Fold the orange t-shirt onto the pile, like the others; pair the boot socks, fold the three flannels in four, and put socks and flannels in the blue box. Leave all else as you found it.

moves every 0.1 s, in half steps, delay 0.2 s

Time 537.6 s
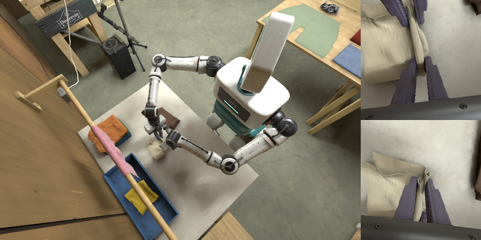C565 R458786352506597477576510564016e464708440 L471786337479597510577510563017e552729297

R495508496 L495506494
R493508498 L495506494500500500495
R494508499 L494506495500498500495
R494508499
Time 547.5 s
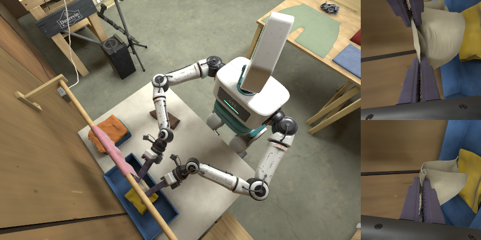C565 R439738279445538426529592526006e467707403 L452739264418538457529592525004e578721268

R474516479 L474516479498500501500
R474514479498500501500 L476512478498500501500
R474512479 L476512478498500501500
R474510479 L474512479
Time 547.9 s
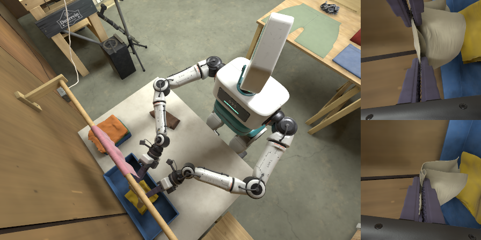C565 R433743273445536425528593524006e468710399 L446743258417536457528593524004e576723270

R473510480e511498474 L475510476
R473508478498500501500e512498473 L475506476
R473504478500500500500 L475506476
R474506479 L473506478502500499500
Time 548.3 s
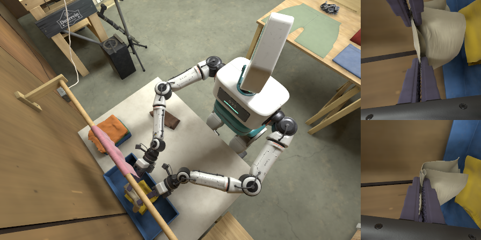C565 R427745269445536425527593524006e471711394 L441746253417535457527593524004e572723273

R473504478503500498500 L473502478
R473506478 L476502478503500498500
R476502481502502499500 L477504480502500496500
R477502482503502498500 L478502481
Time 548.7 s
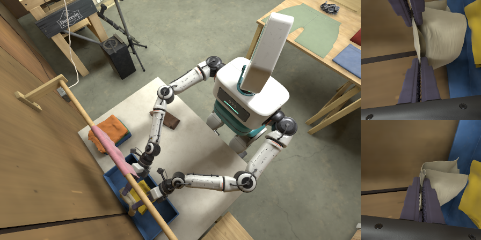C565 R421746263445537425529592525006e474710387 L435747249417537457528593525004e566721277

R481500484 L482500483502498499500
R486500488 L486502488
R490500493 L490500493
R494498495499500498500 L495500494
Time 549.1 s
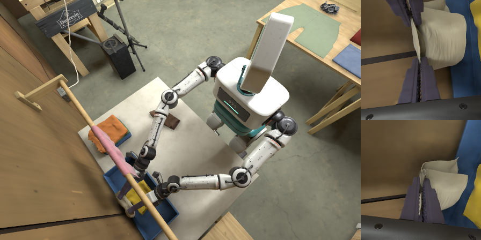C565 R417747260445539426530592527006e480710380 L430747245418539457530592527004e561719281

L498498497
hold
R498500501
hold
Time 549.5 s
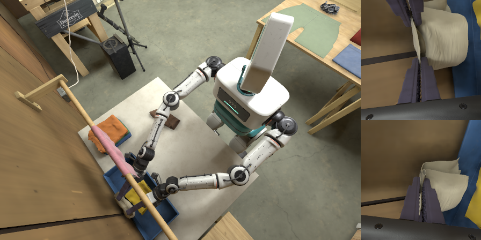C565 R416747259446539426530592526006e482710377 L429748244418539457530592527004e559718283

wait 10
R500504500502500499500 L500504500500500497500
R500510500503500498500 L502510499504500495500
R501518502506500495500 L503516500505502494500
R502524503508500491500 L504522502506502491500
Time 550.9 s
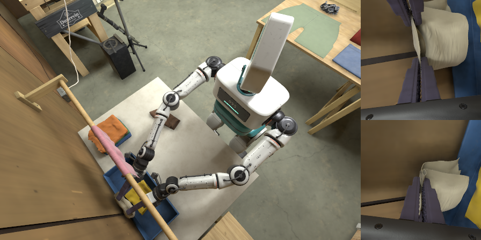C565 R416747259446540426531591526006e482710377 L429748244418539458530591527004e558718283

R504526505508500491500 L505526504507500490500
R506526505508500491500 L508526507507500490500
R510524510508500491500 L512524509507500490500
R514524512508500491500 L516522511508500491500
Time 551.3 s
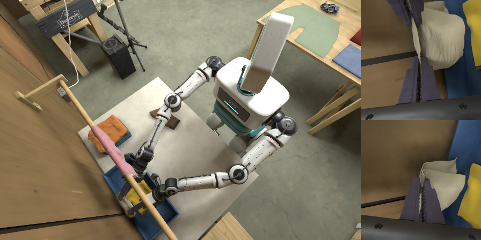C565 R417752259448546428535588531006e484711375 L430752244421546460536588531004e557717285

R515522514507500492500 L518522514507500492500
R516522515507500492500 L518522514507500492500
R518520517508500491500 L516520515506500491500
R518518517508500491500 L518520514507500490500
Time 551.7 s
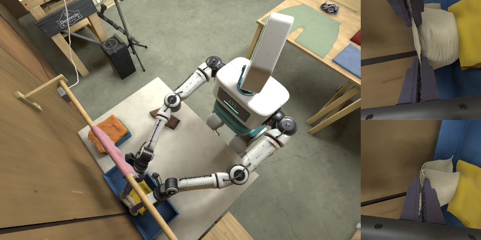C565 R419757261452554431541584536006e483712376 L433757247424553463542584535004e558718284

R518518517506500491500e487492512 L519520516508500491500
R519520516506500491500 L519520516507500492500
R518520517507500492500 L519520516507500492500
R519520516508500491500 L521520514507500490500
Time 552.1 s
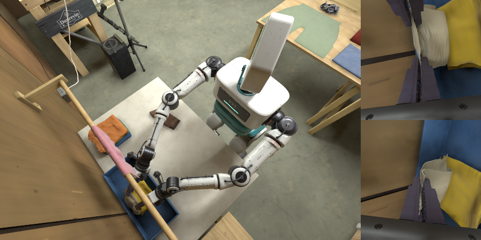C565 R423761265455560434545579540006e480711379 L436761250427559466546579539004e560718282

R518518517508500491500 L519518516507500490500
R518518517508500491500 L519518516508500491500
R518518517508500491500 L519518516508500491500
R519518516508500491500 L519516516507500490500e504494495
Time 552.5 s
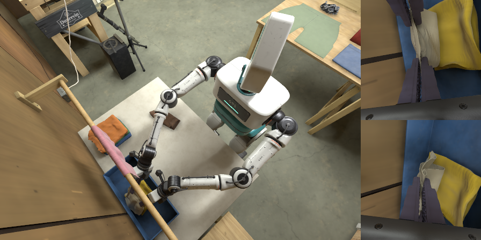C565 R427765268459566437550574544006e479710381 L440765253431566469551574543004e562719280

R519518516508502491500 L519516516507500490500e504494495
R518516517507500492500 L519516516508500491500e504498495
R516514515507500492500 L518514514507500492500
R514512512507500492500 L514512512505500494500
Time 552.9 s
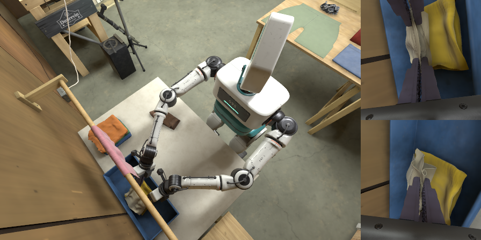C565 R431769272464573442556567549006e478711383 L445770257437573473557567548004e563719279

R510510507504500495500 L510510507504500495500
R506506505502500496500 L506506505502500496500
hold
L501500502
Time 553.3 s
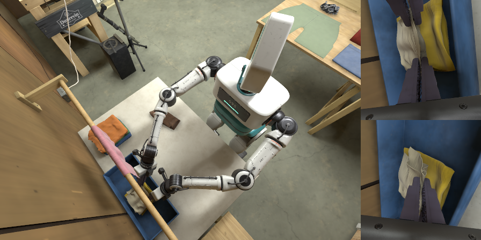C565 R434772274467576445559563552006e477711384 L448772260440576476559563550004e564719278

R500500500
hold
hold
R501502502502500499500 L503502500503500498500
R504502505505500496500 L504502502505500496500
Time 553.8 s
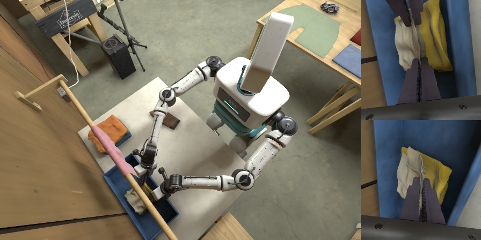C565 R435772275468577445559561552006e477711384 L448772260441577477560562551004e564719278

R508504507507500492500 L508502507507498492500
R510502510508502491500 L510504510507498490500
R512502513510502490500 L511504512509500488500
R514500512509500488500 L513502510512500489500
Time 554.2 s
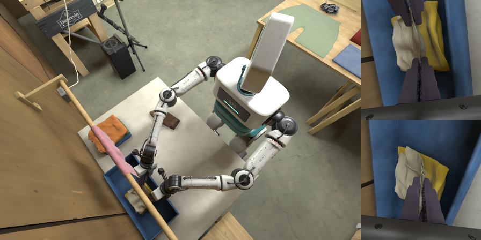C565 R436773276471580447561558554006e478711383 L449773261443579479562558553004e563718279

R513500510509500488500 L514498509512500489500
R513500510510500490500 L513498510509500488500
R509498508507500492500 L510498510506500491500
R506498505504500495500 L506500505504500495500
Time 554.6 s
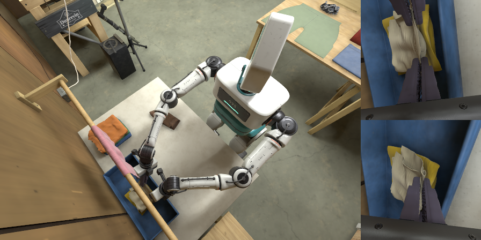C565 R439773278478586454566548557006e479710381 L452773263451586486567547558004e561717281

R504500502503500498500 L504500502
hold
hold
hold
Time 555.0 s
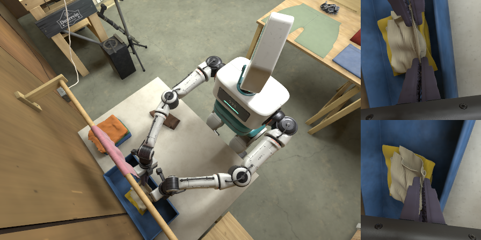C565 R440773279481588457568544559006e481709379 L454773265454588488568544559004e559716282

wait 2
R495498496500500500504 L495498496500500500510
R491494494500500500514 L492494493500500500516
R492496493 L492494493
R495496496 L495496496
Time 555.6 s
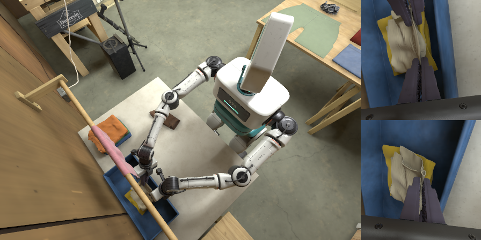C565 R440773279481588457568544559006e481709378 L453773264454588488568544559004e559716282

L497498500
R499498498
R500498500 L500496500
R503494500 L501494502
